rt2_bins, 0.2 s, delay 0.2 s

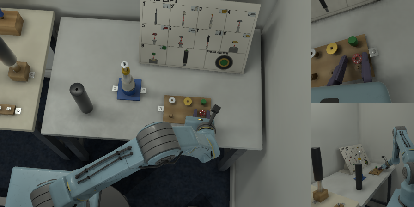R 440 -477 23, 82 -5 -57, -6 -100 0, 36. Camera -12 -324 1415, 32 3 -95, 8 -100 0

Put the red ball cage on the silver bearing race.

0 128 129 128 128 128 128 255
